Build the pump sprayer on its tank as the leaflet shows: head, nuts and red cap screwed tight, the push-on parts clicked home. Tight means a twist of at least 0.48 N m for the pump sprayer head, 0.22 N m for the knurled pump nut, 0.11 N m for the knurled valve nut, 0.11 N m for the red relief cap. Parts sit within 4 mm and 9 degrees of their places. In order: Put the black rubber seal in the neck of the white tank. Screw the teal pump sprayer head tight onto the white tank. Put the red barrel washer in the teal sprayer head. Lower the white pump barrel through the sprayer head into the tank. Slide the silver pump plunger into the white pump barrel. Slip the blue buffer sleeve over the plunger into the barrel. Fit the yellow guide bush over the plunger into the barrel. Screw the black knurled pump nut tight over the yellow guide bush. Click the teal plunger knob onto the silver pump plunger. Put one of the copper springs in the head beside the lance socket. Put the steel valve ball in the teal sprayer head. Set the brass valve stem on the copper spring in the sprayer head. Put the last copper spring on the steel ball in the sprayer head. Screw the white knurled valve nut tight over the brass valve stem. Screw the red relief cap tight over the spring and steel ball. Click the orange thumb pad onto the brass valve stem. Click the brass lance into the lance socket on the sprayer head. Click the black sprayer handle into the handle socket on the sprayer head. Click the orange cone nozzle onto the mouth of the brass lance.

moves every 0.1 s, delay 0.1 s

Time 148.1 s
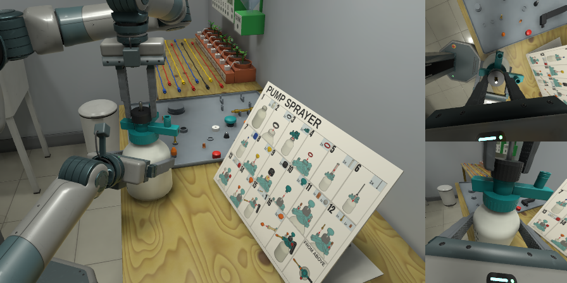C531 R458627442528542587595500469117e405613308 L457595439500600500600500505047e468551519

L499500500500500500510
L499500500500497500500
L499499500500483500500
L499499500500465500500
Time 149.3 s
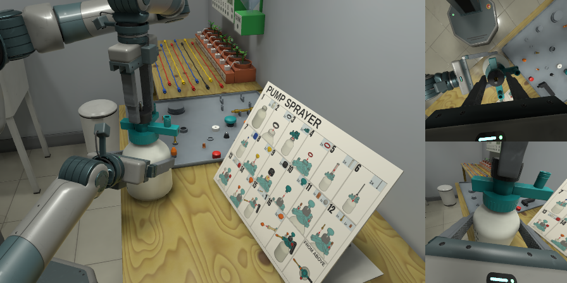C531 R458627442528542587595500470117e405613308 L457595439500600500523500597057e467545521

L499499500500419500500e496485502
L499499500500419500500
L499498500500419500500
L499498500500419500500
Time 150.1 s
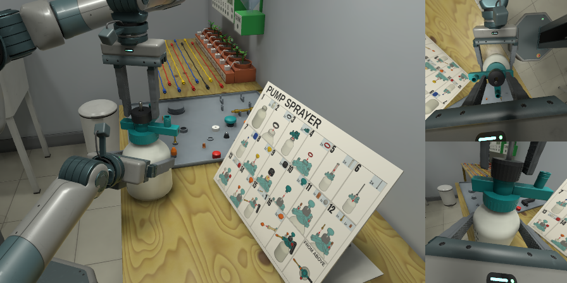C531 R458627442528542587595500470117e405613308 L457595439500600500400500509057e465535523

L498499500500419500500e496486501
L499499500500419500500
L499499499500419500500
L499499499500419500500
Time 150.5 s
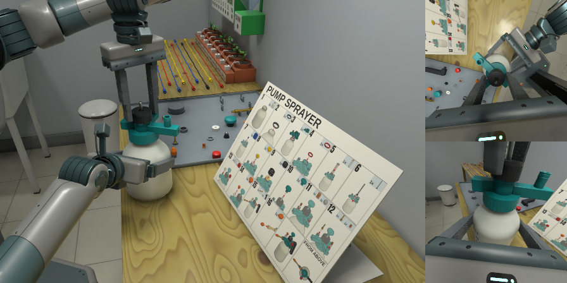C531 R458627442528542587595500470117e405613308 L457595439500600501428501430057e463531523

L499499499500419500500e495484502
L499499500499419500500
L499498500499419500500
L498499500500420500500
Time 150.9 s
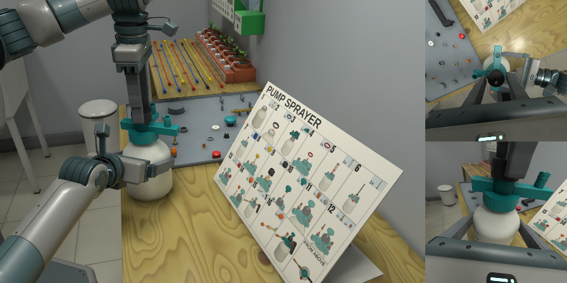C531 R458627442528542587595500470117e405613308 L457595439500600501505501400057e462526523

L498499500500426500500e495486499
L499499499500435500500
L499499499500455500500
L499499499500474500485
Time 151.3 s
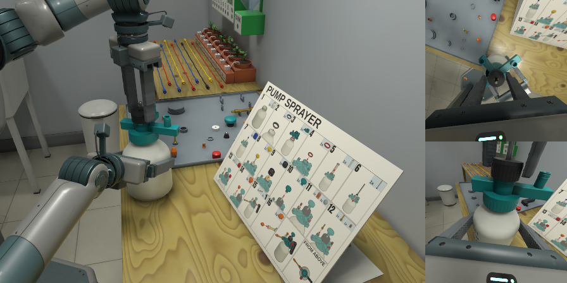C531 R458627442528542587595500470117e405613308 L457595439500600500575500434057e460522523

hold
hold
hold
L499499500500503500500
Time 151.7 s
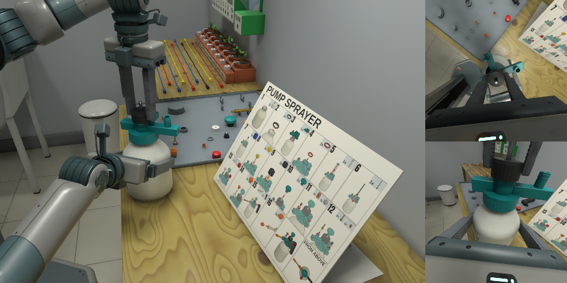C531 R458627442528542587595500470117e405613308 L457595439500600500588500453048e460521523

L499499500500517500500
L499499500500535500500
L499499500500554500500e505511500
L499499500500568500500
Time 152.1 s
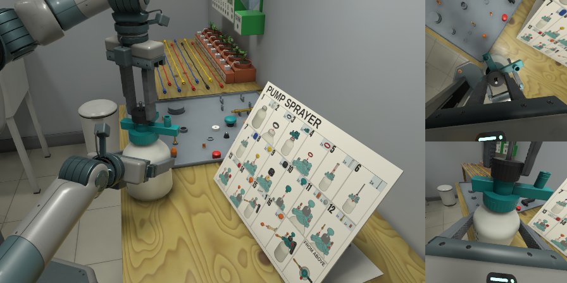C531 R458627442528542587595500469117e405613308 L457595439499600500581501442048e460522523

L499499500500576500500
L498500500500580500500
L499500499500581500500e506516499
L499500499500582500500
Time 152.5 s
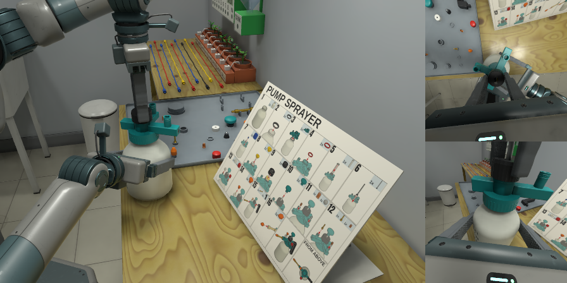C531 R458627442528542587595500469117e405613308 L457595439500600500520500402048e462526524

L499500500500582500500
L499500500500582500500
L499500500500582500500e505515499
L499500500500582500500
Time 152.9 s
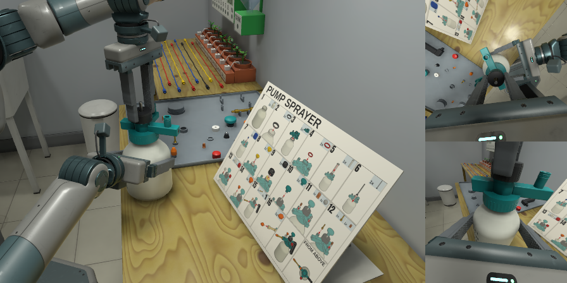C531 R458627442528542587595500469117e405613308 L457595439500600500439500421048e463531523

L499500500500582500500
L499500500500582499500
L499500500500582500500e504514499
L499500500500582500500
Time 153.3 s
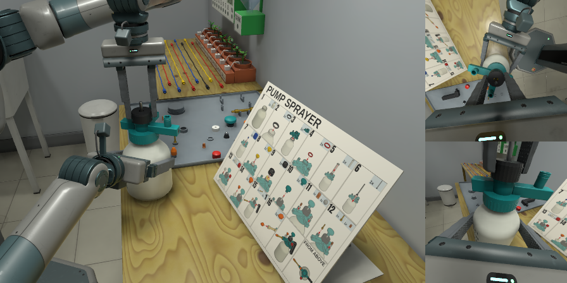C531 R458627442528542587595500469117e405613308 L457595439500600500400500495048e465535523

L499500500500582500500
L499500500500582499500
L499500500500582500500
L499500500500582500500e504515497
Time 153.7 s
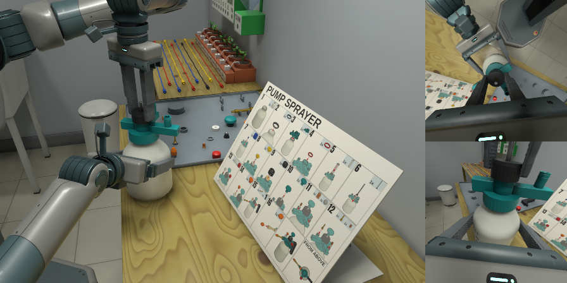C531 R458627442528542587595501469117e405613308 L457595439500600500431500573048e466540522

L499500499500582500500
L499500500500582499500
L499500500500582499500
L499500500500582500500e503514497
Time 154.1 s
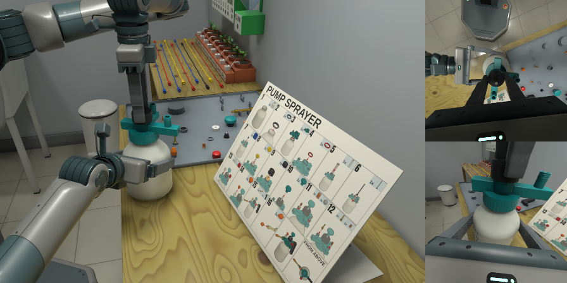C531 R458627442528542587595501469117e405613308 L457596439500600500511500599048e467544522

L499500500500582500500
L499500499500581500500
L499500499500575500500
L499500499500566500500
